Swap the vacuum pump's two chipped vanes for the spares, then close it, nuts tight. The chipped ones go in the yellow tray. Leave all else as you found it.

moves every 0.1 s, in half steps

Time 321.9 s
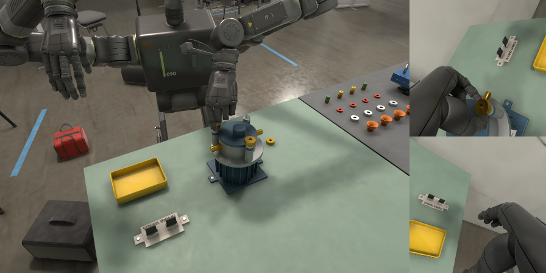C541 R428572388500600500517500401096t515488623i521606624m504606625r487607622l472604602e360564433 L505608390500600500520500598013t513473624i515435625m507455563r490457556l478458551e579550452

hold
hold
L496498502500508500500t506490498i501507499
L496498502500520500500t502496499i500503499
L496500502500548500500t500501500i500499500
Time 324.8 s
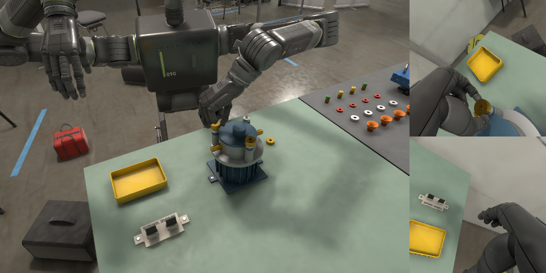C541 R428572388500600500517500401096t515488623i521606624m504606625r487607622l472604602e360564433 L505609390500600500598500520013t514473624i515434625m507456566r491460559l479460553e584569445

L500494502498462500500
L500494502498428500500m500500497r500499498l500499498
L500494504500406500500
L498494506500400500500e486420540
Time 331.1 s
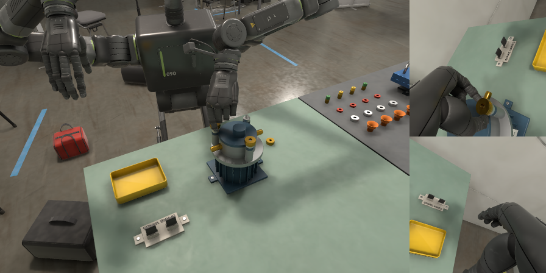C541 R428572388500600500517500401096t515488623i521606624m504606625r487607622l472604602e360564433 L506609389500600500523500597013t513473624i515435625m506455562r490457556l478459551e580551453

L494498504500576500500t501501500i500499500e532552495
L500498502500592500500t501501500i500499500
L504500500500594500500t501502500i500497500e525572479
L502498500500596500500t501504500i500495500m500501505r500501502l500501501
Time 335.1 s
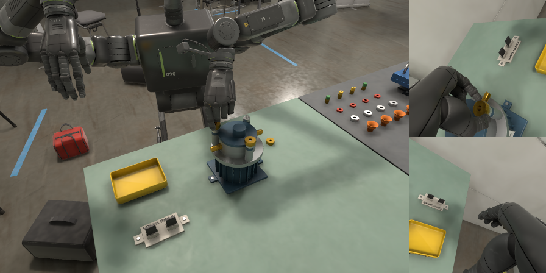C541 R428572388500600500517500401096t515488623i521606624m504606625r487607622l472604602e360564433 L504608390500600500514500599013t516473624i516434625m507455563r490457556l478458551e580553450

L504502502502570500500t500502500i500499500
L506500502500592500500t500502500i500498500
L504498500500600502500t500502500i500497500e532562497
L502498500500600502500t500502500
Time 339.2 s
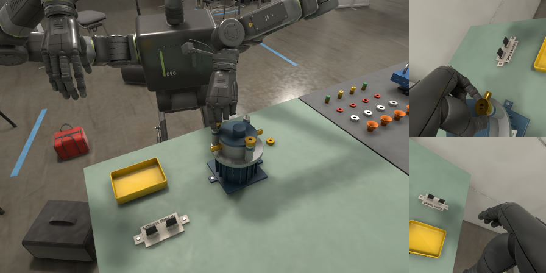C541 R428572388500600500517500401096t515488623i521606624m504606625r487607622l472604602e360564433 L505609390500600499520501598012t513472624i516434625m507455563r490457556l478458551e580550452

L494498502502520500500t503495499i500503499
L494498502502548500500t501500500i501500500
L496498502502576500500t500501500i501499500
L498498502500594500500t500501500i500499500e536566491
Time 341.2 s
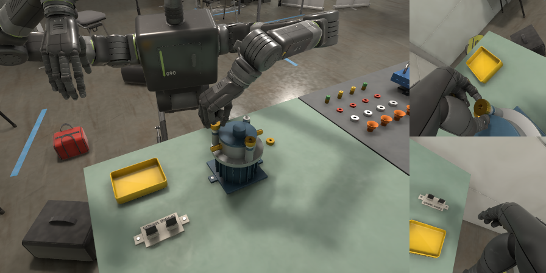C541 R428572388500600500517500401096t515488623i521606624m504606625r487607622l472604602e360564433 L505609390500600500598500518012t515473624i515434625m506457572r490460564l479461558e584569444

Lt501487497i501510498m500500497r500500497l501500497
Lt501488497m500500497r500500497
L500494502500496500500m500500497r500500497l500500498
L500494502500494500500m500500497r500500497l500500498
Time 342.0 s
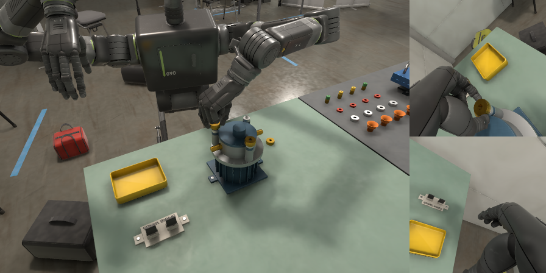C541 R428572388500600500517500401096t515488623i521606624m504606625r487607622l472604602e360564433 L504608390500600500595500532012t515473624i515434625m506457565r490459558l479460552e585566447

L500496504500422500500m500499498r499499498l500499499
L500498504500412500500e493434536
L500496502500410500500
L500498502498436500500m500499499r500498499l500499500
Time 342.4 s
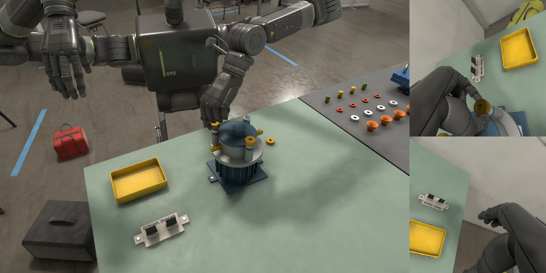C541 R428572388500600500517500401096t515488623i521606624m504606625r487607622l472604602e360564433 L504608390500600500563500577013t515472624i515434625m506456563r490458556l478459551e584554454

L500496502498470500500
hold
hold
hold
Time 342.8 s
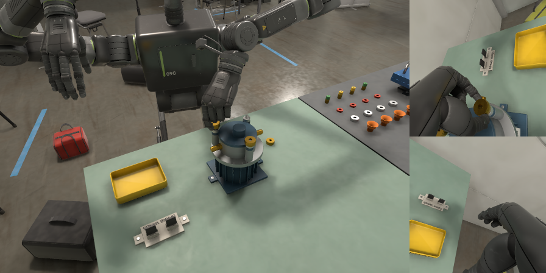C541 R428572388500600500517500401096t515488623i521606624m504606625r487607622l472604602e360564433 L504608390500600500553500585013t515472624i515434625m506455562r490457556l478458551e582550455

hold
L500496502
L500496504
hold
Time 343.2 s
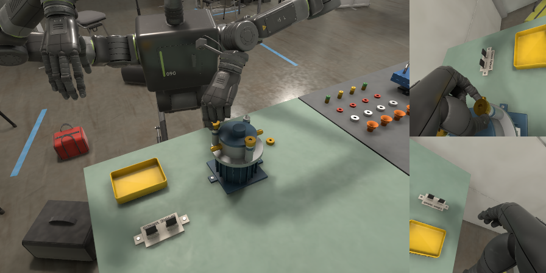C541 R428572388500600500517500401096t515488623i521606624m504606625r487607622l472604602e360564433 L504608390500600500553500585013t515472624i515434625m506455562r490457556l478458551e582550455

hold
L500498502
hold
hold
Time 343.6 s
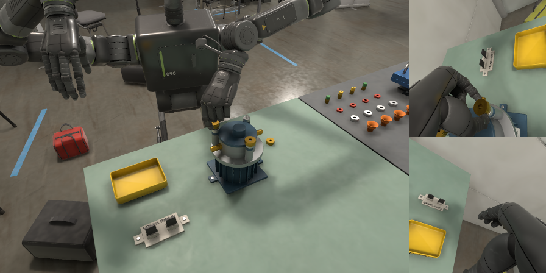C541 R428572388500600500517500401096t515488623i521606624m504606625r487607622l472604602e360564433 L504608390500600500553500585013t515472624i515434625m506455562r490457556l478458551e582550455

L500486502500498500500
L504472504
L520458507500494500500
L544456514500492500500
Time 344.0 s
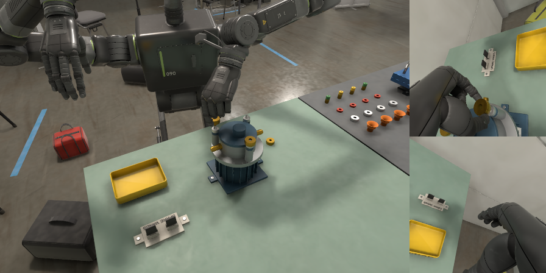C541 R428572388500600500517500401096t515488623i521606624m504606625r487607622l472604602e360564433 L505604390500600500551500586013t515472624i515434625m506455562r490457556l478458551e583549457

L575468521500490500500e546516548
L599484528500490500500
L611498530500490500500
L613498530500490500500
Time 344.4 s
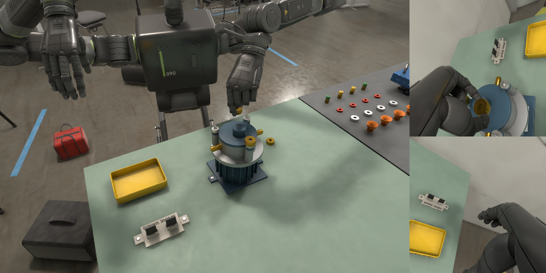C541 R428572388500600500517500401096t515488623i521606624m504606625r487607622l472604602e360564433 L523600394500600499545500589013t515472624i515434625m506455562r490457556l478458551e593553468

L609498530502490500500
L609498528502490500500
L609502530500490500500e541556566
L605510528500490500500e538560564
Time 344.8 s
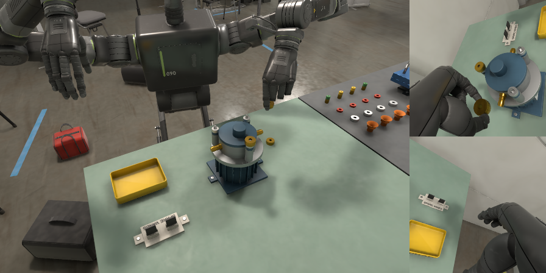C541 R428572388500600500517500401096t515488623i521606624m504606625r487607622l472604602e360564433 L544600400499600500539500592013t515472624i515434625m506455562r490457556l478458551e603563483

L587538523500492498500e530558553
L563568518e523558539
L534596511500498498500e517548529
L512604504e511540514
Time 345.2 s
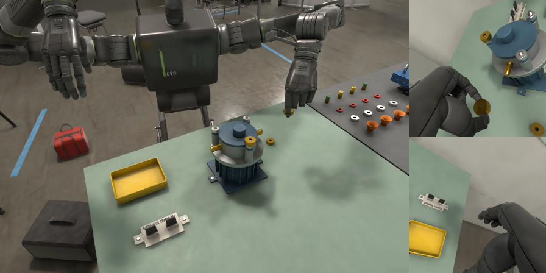C541 R428572388500600500517500401096t515488623i521606624m504606625r487607622l472604602e360564433 L558612403500600500535500594013t515472624i515434625m506455562r490457556l478458551e609574492

L500608502
L498610502
L498608502
L498602502
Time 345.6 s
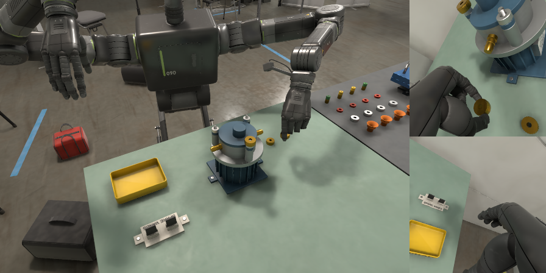C541 R428572388500600500517500401096t515488623i521606624m504606625r487607622l472604602e360564433 L558635403500600500535500594013t515472624i515434625m506455562r490457556l478458551e610580491

L498582502
L498562502
L500540502
L500526502
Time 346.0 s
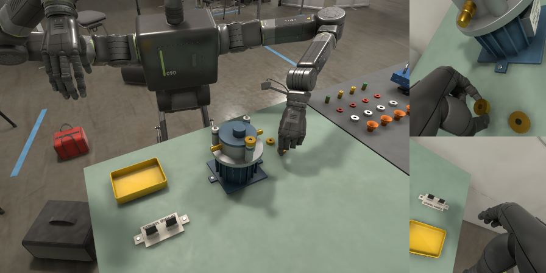C541 R428572388500600500517500401096t515488623i521606624m504606625r487607622l472604602e360564433 L558649403500600500535500594013t515472624i515434625m506455562r490457556l478458551e610582489

L500510502
hold
hold
hold
Lt501495499i501506498
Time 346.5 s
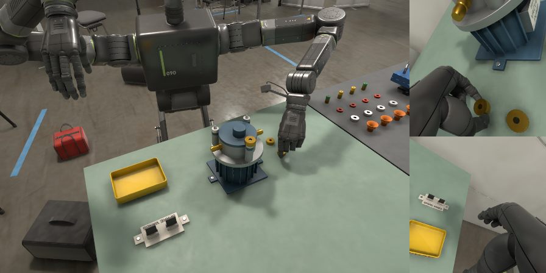C541 R428572388500600500517500401096t515488623i521606624m504606625r487607622l472604602e360564433 L558650403500600500535500594013t515472624i515434625m506455562r490457556l478458551e610582489

Lt499500500i500501500
Lt500501500i500499500
Lt500501500i500498500
Lt500502500i500498500
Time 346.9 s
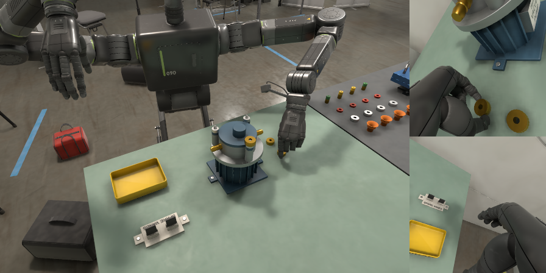C541 R428572388500600500517500401096t515488623i521606624m504606625r487607622l472604602e360564433 L558650403500600500535500594016t515474624i515432626m506455562r490457556l478458551e610582489

Lt500503500i500497500
Lt500505500i500496500m500501504r500502504l501502502
Lm500502507r500501503l501502503
Lm500501508r500502507l501502506
Lm500500506r500500504
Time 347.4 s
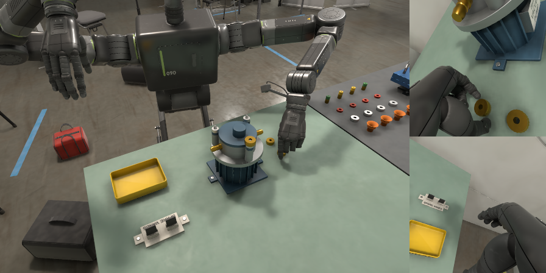C541 R428572388500600500517500401096t515488623i521606624m504606625r487607622l472604602e360564433 L558650403500600500535500594022t515479624i515428626m506457569r490459560l479461555e610582489

L500496502m500500502r500500504l500501503
L500490502m500500502r500500502l500500502
L500470502m500500502r500500502
L500440502l500500502
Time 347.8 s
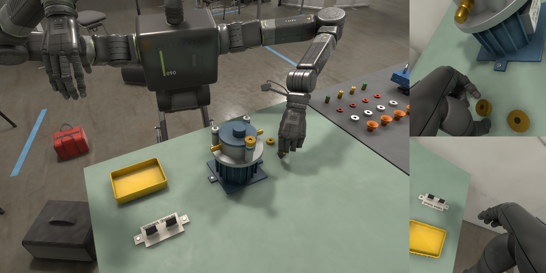C541 R428572388500600500517500401096t515488623i521606624m504606625r487607622l472604602e360564433 L559648403500600500535500594022t515479624i515427626m506457572r490459564l479461558e610582490

L500408502m500500502r500501501
L502390502r500501501
L502380502r500501501
L504376502
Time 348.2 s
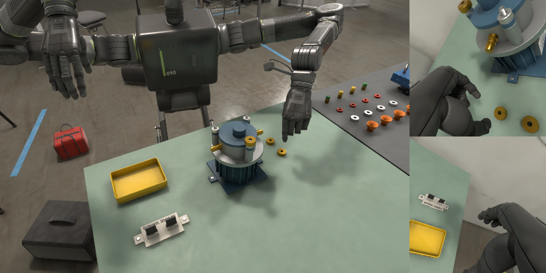C541 R428572388500600500517500401096t515488623i521606624m504606625r487607622l472604602e360564433 L559629403500600499535501594022t515479624i515427626m506457574r490460566l478461560e609578493

L502382502
L502396502
L500424502
L500460502
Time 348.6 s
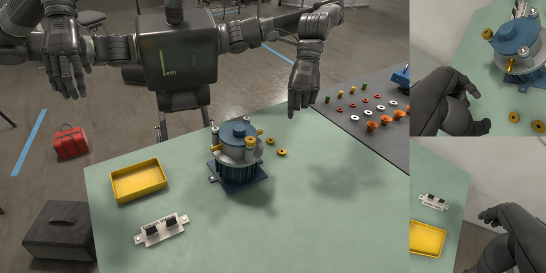C541 R428572388500600500517500401096t515488623i521606624m504606625r487607622l472604602e360564433 L560608404500600499535501594022t515479624i515427626m506457574r490460566l478461560e608572493

hold
hold
hold
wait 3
L502496502500498500500
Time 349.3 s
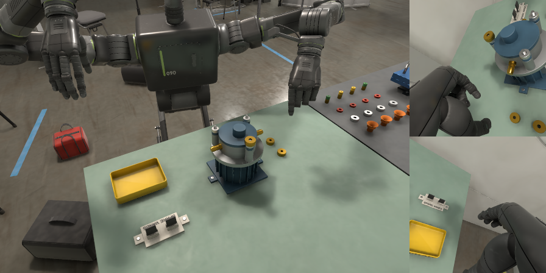C541 R428572388500600500517500401096t515488623i521606624m504606625r487607622l472604602e360564433 L560607404500600500535500594022t515479624i515427626m506457574r490460566l478461560e608571493

L508496504
L514494507500496500500
L518494507500496500500
L522492507498494500500e499500514
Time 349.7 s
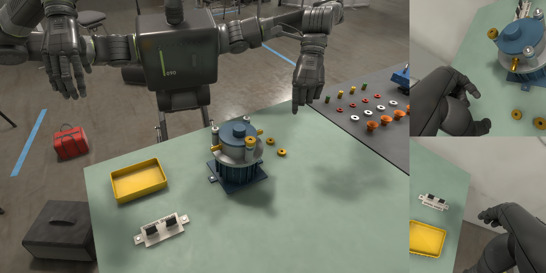C541 R428572388500600500517500401096t515488623i521606624m504606625r487607622l472604602e360564433 L563607404500600500533500595022t515479624i515427626m506457574r490460566l478461560e608572494

L524490509498494500500e499496520
L528488513498492500500e501500526
L532488513498492500500e501504522
L533492515498490500500e503510526
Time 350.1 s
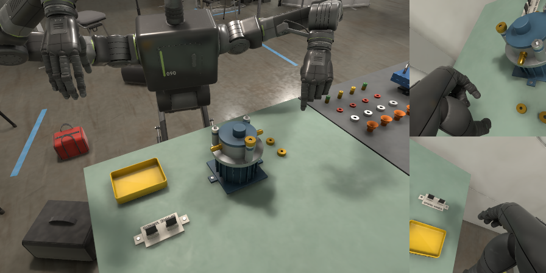C541 R428572388500600500517500401096t515488623i521606624m504606625r487607622l472604602e360564433 L568605406500600499528501596022t515479624i515427626m506457574r490460566l478461560e609572499

L535492515500490500500e503508528
L537492517500490502500e503512528
L535492517498490504500e503516530
L535492519498490504500e503520530
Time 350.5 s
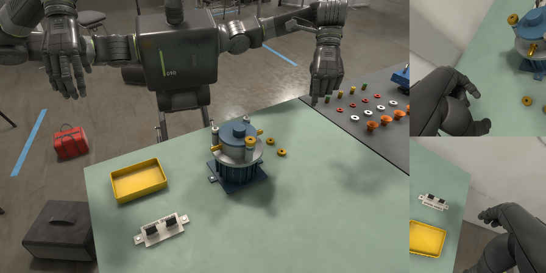C541 R428572388500600500517500401096t515488623i521606624m504606625r487607622l472604602e360564433 L576604409498600497521503598022t515479624i515427626m506457574r490460566l478461560e609575504

L533494519498492504500e501518526
L531496517500492506500e503524524
L527500515500492508500e503526520
L523502515498494508500e503532518
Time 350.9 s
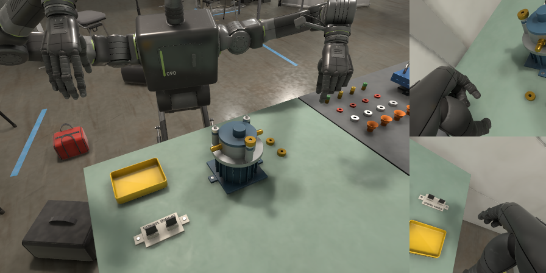C541 R428572388500600500517500401096t515488623i521606624m504606625r487607622l472604602e360564433 L582604412493600496515505599022t515479624i515427626m506457574r490460566l478461560e610580509

L520502513498496508500e501528514
L514504509498498510500e502530506
L508506504500500510500e504536500
L502504502500502508500e502534496
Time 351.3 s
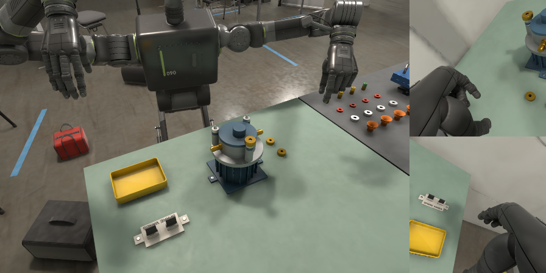C541 R428572388500600500517500401096t515488623i521606624m504606625r487607622l472604602e360564433 L584605413487599495514507599022t515479624i515427626m506457574r490460566l478461560e610587511

L496506500500504508500
L490504496498504508500
L486502491498506508500
L480500489500510508500
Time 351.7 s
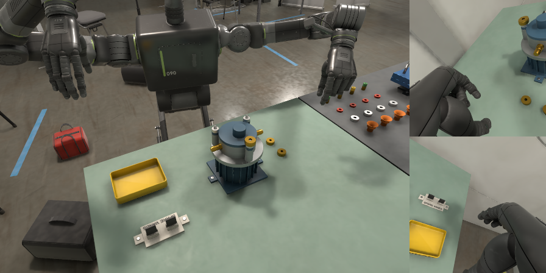C541 R429572388500600500517500401096t515488623i521606624m504606625r487607622l472604602e360564433 L583606412481598494517509598022t515479624i515427626m506457574r490460566l478461560e610589510

L476498487500512506500e504566448
L471494485498512504500e509594434
L459492474498516502500e509606412
L443486464498522498500e505560410
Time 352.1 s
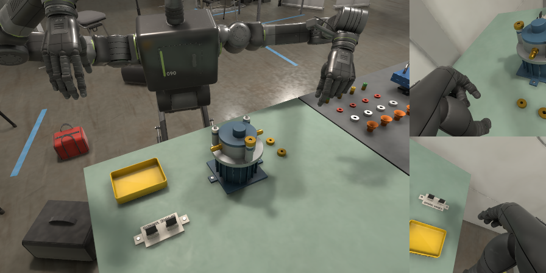C541 R429572389500600500517500401096t515488623i521606624m504606625r487607622l472604602e360564433 L580606411477597495521510597022t515479624i515427626m506457574r490460566l478461560e611594508

L437480462500524494500e501528410
L441480468500522494500e499504426
L455476478498518494500e498488450
L466482487500514494500e499486468
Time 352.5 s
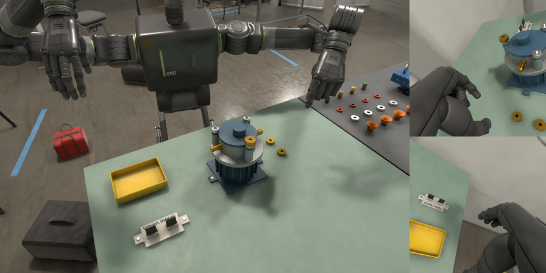C541 R428572388500600500517500401096t515488623i521606624m504606625r487607622l472604602e360564433 L570603405480598498535509593022t515479624i515427626m506457574r490460566l478461560e611596494

L470480489498512492500e497484466
L470478489498512490500e495480464
L472480491500512490500e495478468
L474480491500510490500e495474472
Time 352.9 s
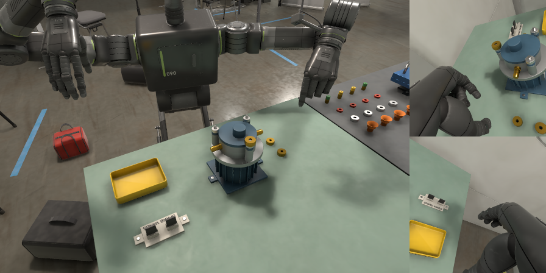C541 R428572388500600500517500401096t515488623i521606624m504606625r487607622l472604602e360564433 L565600403486599500543506590022t515479624i515427626m506457574r490460566l478461560e610593487

L478480493500508490500e495472476
L480480495498508490500e495474480
L482482497498508490500e495476482
L486482497500506490500e496476488
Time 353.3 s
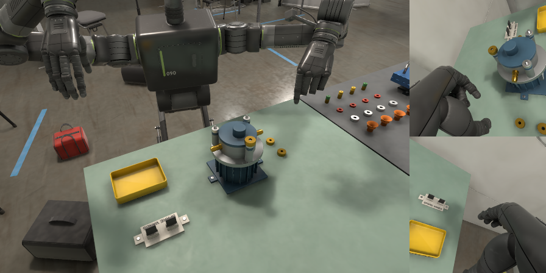C541 R428572388500600500517500401096t515488623i521606624m504606625r487607622l472604602e360564433 L562597402493600500548503588022t515479624i515427626m506457574r490460566l478461560e609588483

L488484498500504492500e496478490
L490486498500504492500e496482490
L492488500e496482492
L494488502500502494500
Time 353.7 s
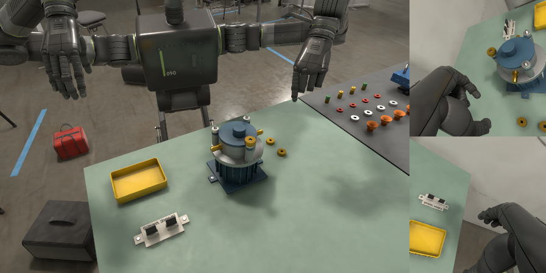C541 R428572388500600500517500401096t515488623i521606624m504606625r487607622l472604602e360564433 L561594401498600500550501587022t515479624i515427626m506457574r490460566l478461560e608583481

L496490502
hold
L498496502500500498500
hold
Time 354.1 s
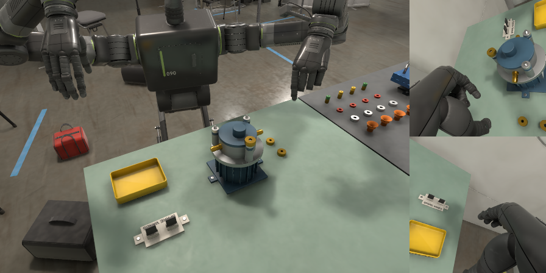C541 R428572388500600500517500401096t515488623i521606624m504606625r487607622l472604602e360564433 L560594401500600500550500586022t515479624i515427626m506457574r490460566l478461560e608582480

hold
hold
L473504479498528500500
L446508456498558500500
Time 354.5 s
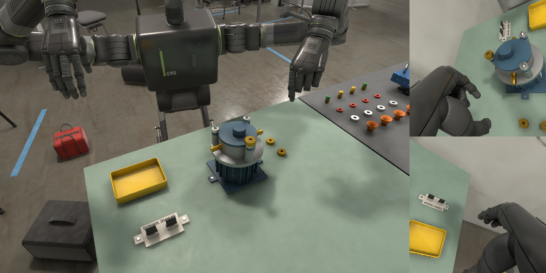C541 R428572389500600500517500401096t515488623i521606624m504606625r487607622l472604602e360564433 L557594399500600500560500580022t515479624i515427626m506457574r490460566l478461560e607582478

L420514435500582500500e460492396
L413514429500592500500e441492376
L407516426500596500500
L407516428498598500500
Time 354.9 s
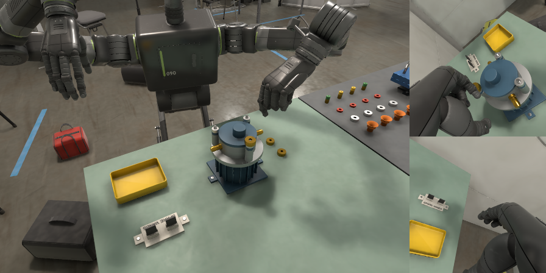C541 R428572388500600500517500401096t515488623i521606624m504606625r487607622l472604602e360564433 L540597384500600501595500530022t515479624i515427626m506457574r490460566l478461560e596581454

L411522430498596500500
L420528437498590500500
L446540458500560500500
L473544481e461512470
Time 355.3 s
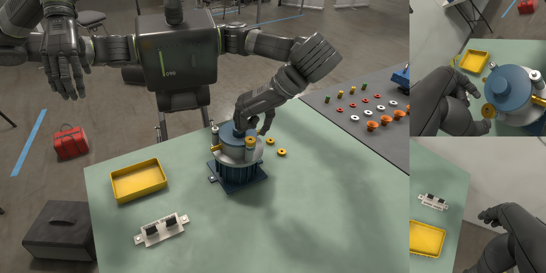C541 R428572388500600500517500401096t515488623i521606624m504606625r487607622l472604602e360564433 L526603374500600500598500480022t515479624i515427626m506457574r490460566l478461560e574582432

L496542496498504500500
L504530502
L504516502
hold
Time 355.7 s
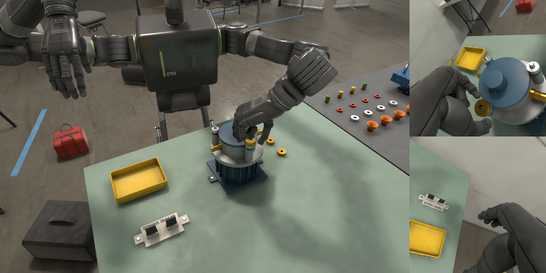C541 R428572388500600500517500401096t515488623i521606624m504606625r487607622l472604602e360564433 L526610373500600500598500479022t515479624i515427626m506457574r490460566l478461560e574585432

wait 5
L502498502
hold
hold
L502498504500498500500t500495500i500506500
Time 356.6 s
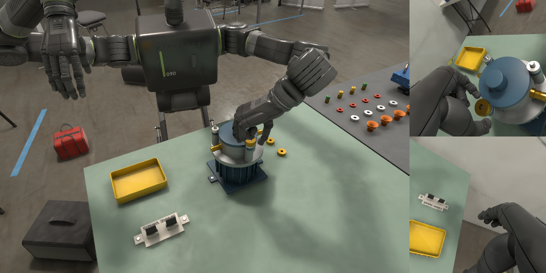C541 R428572388500600500517500401096t515488623i521606624m504606625r487607622l472604602e360564433 L526610373500600500598500479022t515479624i515427626m506457574r490460566l478461560e574585432

L502498504500496500500t500489500i500512500
L502498504500494500500t500488500i500513500
L502498504500492500500i500506500
L502498502500490500500t501495498i501508497m500500499r500500499l501500499
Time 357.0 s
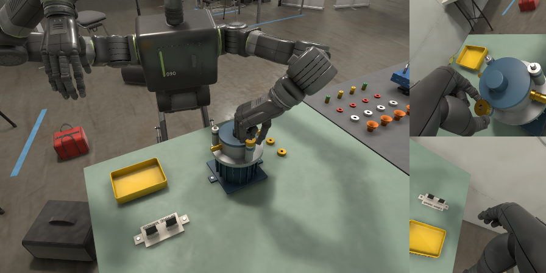C541 R428572388500600500517500401096t515488623i521606624m504606625r487607622l472604602e360564433 L526610373500600500598500482013t514473625i515434627m506457574r490460566l478461560e575585433

L502500502500482500500t503488496i503515495m500500497r500500497l501500497
L502498502500446500500t503482494i503520493
L504498502500406500500m500500497r500500497l501500497e568498557
L504496504498386500500t503480494i503520493m500500497r500500497l501499497
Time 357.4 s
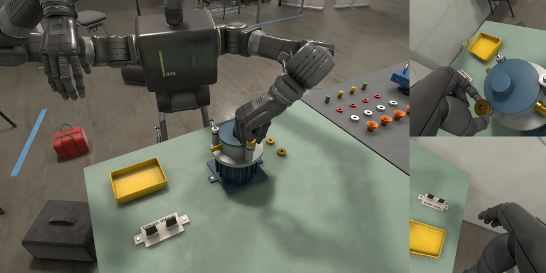C541 R428572388500600500517500401096t515488623i521606624m504606625r487607622l472604602e360564433 L526610373501600500599499516012t514473624i515435626m506457571r490460563l479461557e583586439

L502496504498384502500m500500497r500500497
L502496504498390502500m500500497r500500497l500500498
L500496504500392502500m500500497r500499497l500500498e523460535
L500496504500394500500
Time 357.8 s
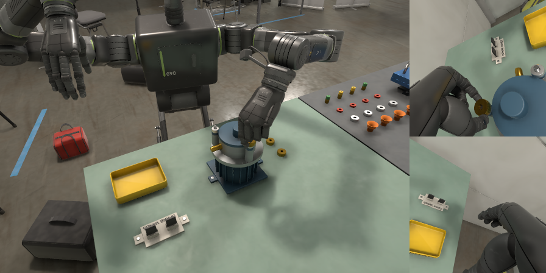C541 R428572388500600500517500401096t515488623i521606624m504606625r487607622l472604602e360564433 L526610373500600500560500580011t513472624i515435626m506456567r490460559l479461554e591581448

L500496504498394500500m500500497r500499498l500499498
L498498504498390500500
L498496504500384500500
L498496502500378500500t505482495m500499498r499499499l500499499e432454447
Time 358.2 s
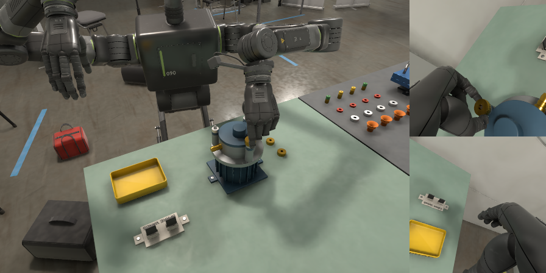C541 R428572388500600500517500401096t515488623i521606624m504606625r487607622l472604602e360564433 L527610373499600500491500600011t513472624i515435626m507456564r491459557l479460552e587573446

L498496502500376500500
L498496502500374498500e406456440
L496498502500376498500r500498499l500499500e392436452
L496498502500376498500e381416467
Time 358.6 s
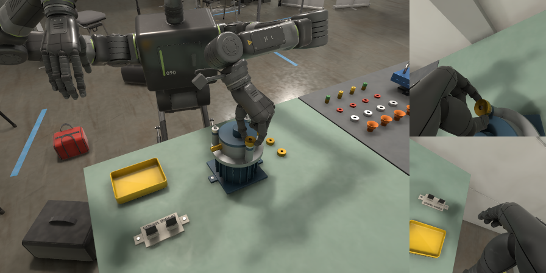C541 R428572388500600500517500401096t515488623i521606624m504606625r487607622l472604602e360564433 L527610373499600500420499560012t513473624i515435625m507455563r490458556l478459551e570564436

L498498502500376498500e373424473
L500496500500376498500e379454473
L500496500500376500500e393488470
L500496500500388500500e405502472
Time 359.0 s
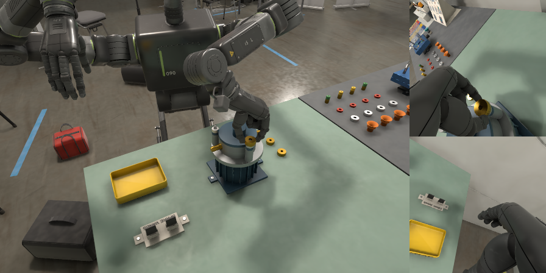C541 R428572388500600500517500401096t515488623i521606624m504606625r487607622l472604602e360564433 L526610374500600500402500480012t513473624i515435625m507455563r490457556l478458551e548554431

L500496500500432500500
hold
Lt506481495
hold
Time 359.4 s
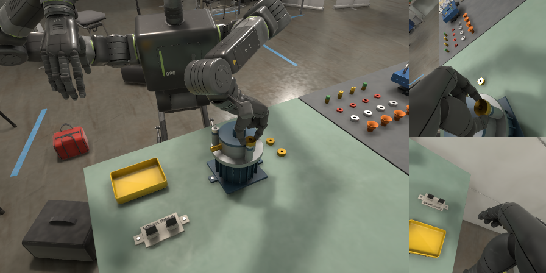C541 R428572388500600500517500401096t515488623i521606624m504606625r487607622l472604602e360564433 L526610374500600500412500452012t513472624i515435626m507455563r490457556l478458551e541554429

L502498502
hold
hold
hold
hold
